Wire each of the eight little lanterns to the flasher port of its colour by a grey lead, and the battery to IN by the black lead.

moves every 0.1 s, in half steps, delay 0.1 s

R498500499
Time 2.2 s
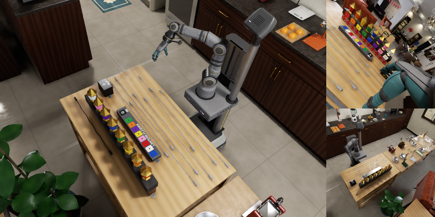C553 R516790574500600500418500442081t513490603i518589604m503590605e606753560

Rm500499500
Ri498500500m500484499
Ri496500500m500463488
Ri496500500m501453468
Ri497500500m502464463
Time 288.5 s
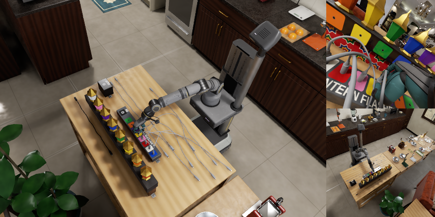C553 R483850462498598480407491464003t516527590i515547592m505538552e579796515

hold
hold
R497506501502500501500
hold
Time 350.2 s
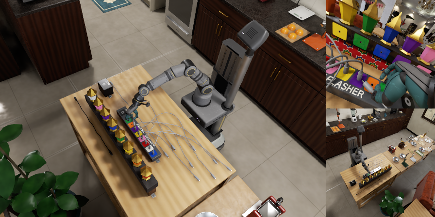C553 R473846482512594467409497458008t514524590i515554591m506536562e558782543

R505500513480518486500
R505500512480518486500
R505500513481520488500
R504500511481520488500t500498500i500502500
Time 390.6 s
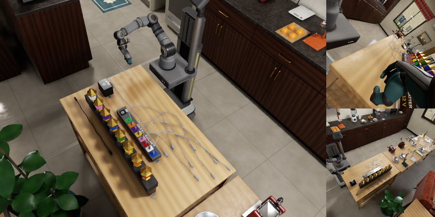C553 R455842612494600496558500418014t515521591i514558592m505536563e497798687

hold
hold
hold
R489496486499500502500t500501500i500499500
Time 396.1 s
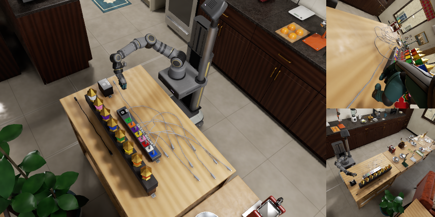C553 R449846551483598488557500418005t515527591i515551592m505536563e494805632

R493494510503522508500
R491494513504530511500t500499500i499502500
R487492518505538513500
R486490520506542514500t500499500
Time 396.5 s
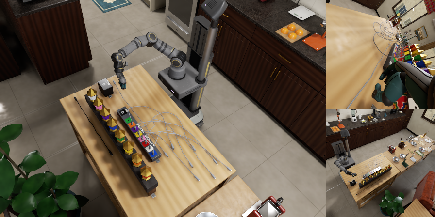C553 R448845553478597492548503412006t515526591i515552592m505536563e497801635

R486490520508544515500t500499500
R486490520507546517500t500499500i500501500
R486492520507546517500t500499500
R484490519505546516500t500498500i500501500
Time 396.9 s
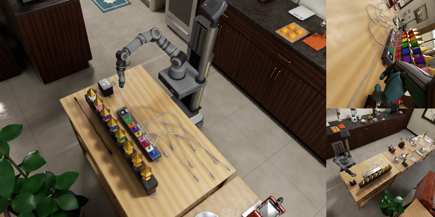C553 R446844556469595503524510403007t515525590i515554592m505536563e504793637

R484490519506544514500
R484490519506544514500i500501500
R484490519508544515500
R484492519507544517500t500499500i500501500
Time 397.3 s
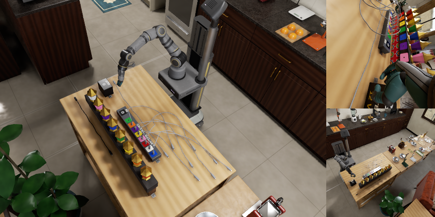C553 R443842560463592515496515401009t514524590i515555592m505536563e512784634

R484492519507544517500
R484492519505544516500t500499500i500501500
R484490519506544514500t500499500
R483490521506546514500t500499500i500501500
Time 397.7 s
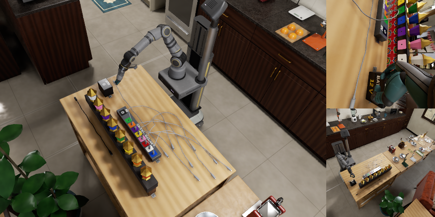C553 R440841564460587529470518406010t514523590i515556592m505536563e520777627

R483490521507546517500t500499500
R481490520507546517500t500499500i500501500
R482492518507544517500t500499500
R481498520506544514500t500499500i500501500
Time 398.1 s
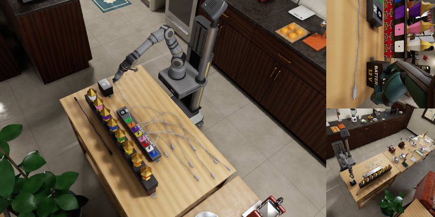C553 R438840567462583541447517417012t514522590i515557592m505536563e525774619

R482516522506542514500t500499500
R481536524506542514500
R482562522505536513500e462522482
R485576522505530512500
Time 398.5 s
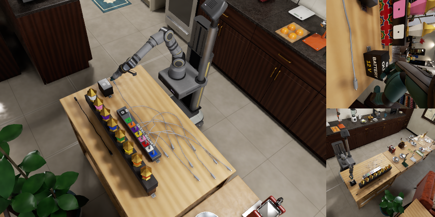C553 R434841572468577555425515436013t514521590i515558592m505536563e523775615

R489574519503522508500
R491560513502514505500
R491540509
hold
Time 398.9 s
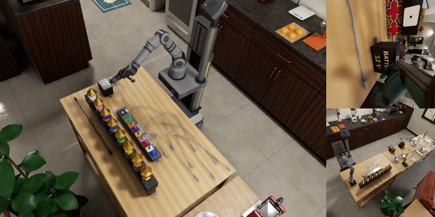C553 R433853575472574561415511448013t514521590i515557592m505536563e517779612

Ri499502500
Ri499503500
hold
hold
R496508505501502498500
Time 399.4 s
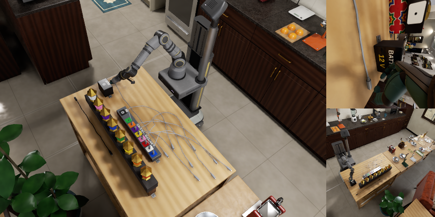C553 R432855576472574562415511449013t514521590i514557592m505536563e516780612

R495518511
R491534518
R491540518501502498500
R493538514
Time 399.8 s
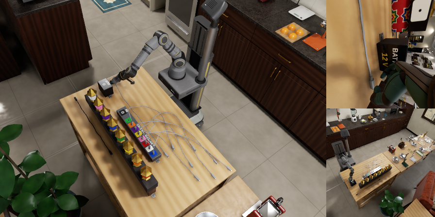C553 R432858578473574562414511450014t514521590i514559592m505536563e515781612

R496530507i500499500
Ri500498500
R499508502
Rt500501500
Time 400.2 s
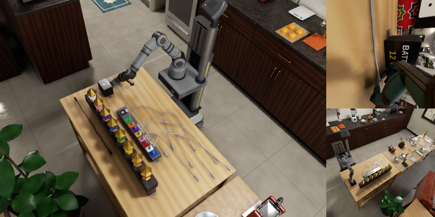C553 R431863579474574562414512450014t514521590i514558592m505536563e513782611

Ri500499500
hold
Rt500504500i500495500
Rt500504500
hold
Rt500502500i500495500
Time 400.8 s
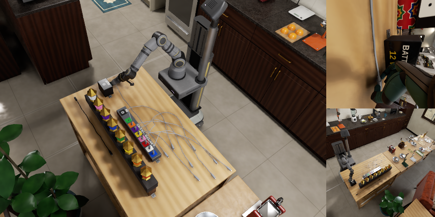C553 R431863579474574562414511450009t514524590i514555592m505536563e513782611

Rt500502500
Rt500502500i500495500
Rt500502500i500495500
Rt500502500i501495500
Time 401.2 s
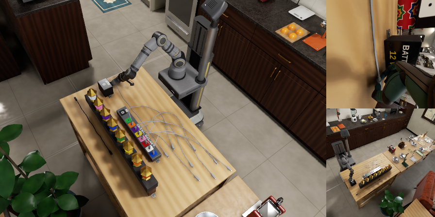C553 R431863579474574562414511450005t514527591i515551592m505536563e513782611

Rt500500499i500499499
Rt501503497i501496497m500500498
Rt501507496i501494496m500500497
hold
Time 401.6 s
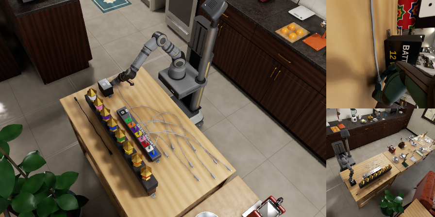C553 R431863579474574562414511450003t515527590i515549591m505536562e513782611

Rt501508497i502492497m500500497
Rm500500497
hold
Rm500500497
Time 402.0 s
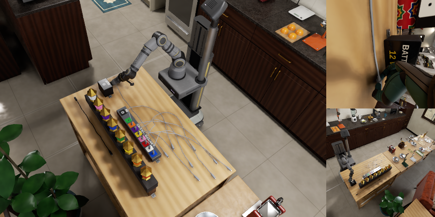C553 R431863579474574562414511450003t515528590i516549591m505537558e513782611

hold
hold
R503492499t501509496i500491495m500500498
R504476497499500497500
R511452487490500493500
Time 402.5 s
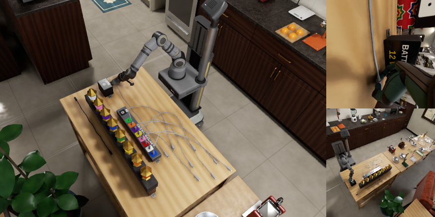C553 R431863579474574562414511450003t515527590i516549592m505537555e513782611

R519430474481498489500t501507497i502493497m500501498
R531414460471498481500t501504498i501496498
R536404449467496477500m500501499
R536410440463498475500t500505498i500495497e523484525
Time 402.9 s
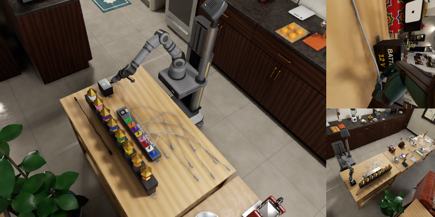C553 R433855577477579557415512449003t515527590i516549592m505537553e518778613

R530424434462496473500t500506498i500494497
R521448430460498472500i501493497
R514466427460496472500t501508497i502492496
R508484424460498473500t501507497i501493497
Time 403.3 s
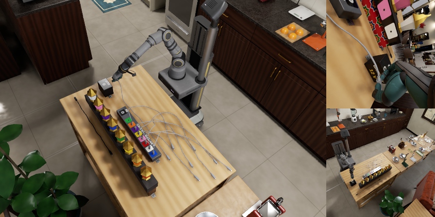C553 R440840564490593536418513445003t515527590i515549592m505538553e520777617

R506492420460498473500t501506497i501494497
R501498420460498473500t501507497
R502500419460496473500t501508497i502493496
R501502420461496474500t501509496i502492495
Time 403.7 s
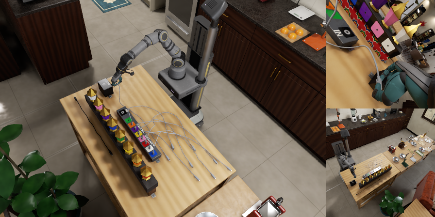C553 R442838552503599517420513441003t515527590i515548592m505538553e513781617

R502500419461498474500t501510495i502491494
R502502419461498474500
R505502418460498473500
R509504418460498473500t501509496
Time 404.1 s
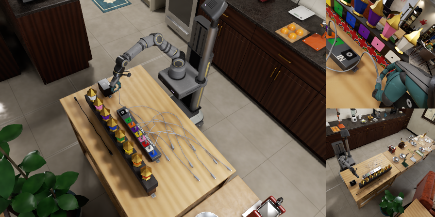C553 R443838535520598492423511437003t515528590i517548592m505538553e505788615

R515506416460498473500
R523508413460496473500
R531512409460496473500
R540514406460498473500e469552485
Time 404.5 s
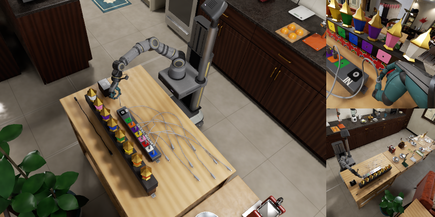C553 R445839522533590473425508434003t515528590i517548592m505538553e499796612

R548518403461498474500
R553520406466498479500
R557520410473498482500
R556520418479500488500t502506497i499493496
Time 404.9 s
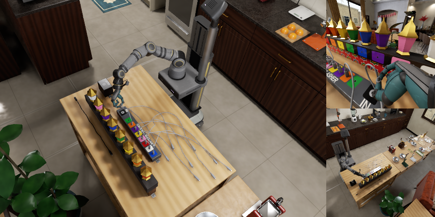C553 R453842504548574453428503431003t515528590i517548592m505538553e494805609

R553518428485500490500t502504499i499495498
R543516443489500495500
R535512457t500505498
R523508471496500498500
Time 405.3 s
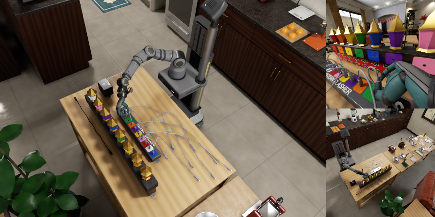C553 R462844490553566446428501431003t516527591i516548592m505538553e493809604

R512504484
R505500494
R501498498
hold
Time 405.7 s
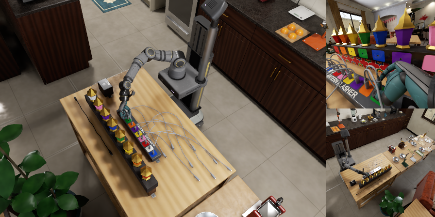C553 R465846486553564445428500431003t515527591i516548592m505538553e494809601

hold
hold
hold
hold
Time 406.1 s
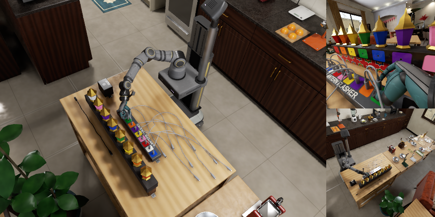C553 R466846486553564445428500431003t515527591i516548592m505538553e494809601

R499498502
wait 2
R501504503499500497500
R502508505498500495500
R502512505496500494500
R502514505
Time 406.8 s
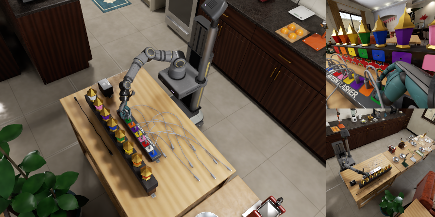C553 R466846486554564445428501431003t515527591i516548592m505538553e494810601

R501514503
R502512501
hold
R500504500
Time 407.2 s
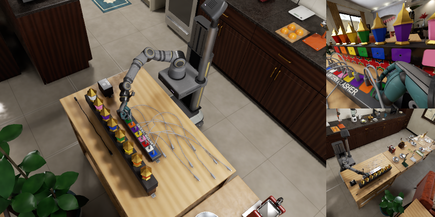C553 R466848487555562444428501431003t515527591i516548592m505538553e493811602

Rt500506498i500494497m500500501
Rt500507497i501493496
Rt500508497
Rt501510496i502490495
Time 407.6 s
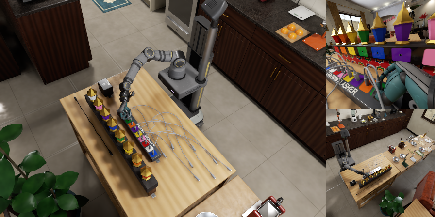C553 R466849487555562444428501431003t515527591i515548592m505538553e493811602

R500502500t501515493i503486492
R499502497t501516491i503485490m500500499
R499504497t501517491
R501506498
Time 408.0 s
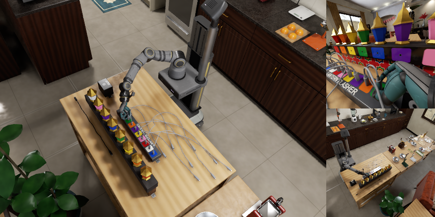C553 R466849487555562444428501431003t515527591i515548592m505538553e493811602

R500510500
R502512501
R502514501
R502514501
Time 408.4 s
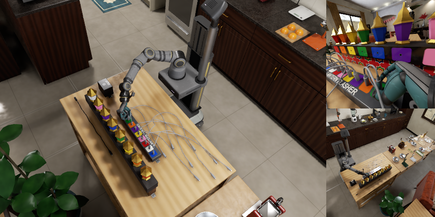C553 R466849487555562444428501431003t515528591i515548592m505538553e493812602

hold
hold
hold
hold
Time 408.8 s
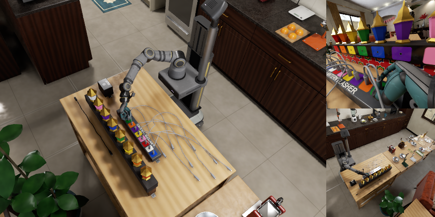C553 R466850487555562444428501431003t516528591i515548592m505538553e493812602

R501504503t501517490i503483489
R501500503
Rt500513493i502488492m500500502
Rt499504497i500498497m500500505
Rt499498499i499505499m500498507
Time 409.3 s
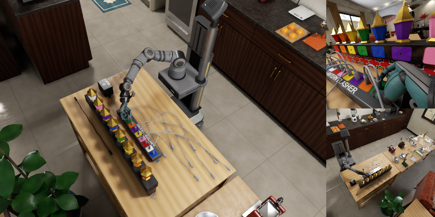C553 R466850487555562444428501431003t516528591i516548592m505538553e493812602

Rt499497500i498506499m500499507
Rm500500505
R500498500502500501500t499498501
R500498500505500507500
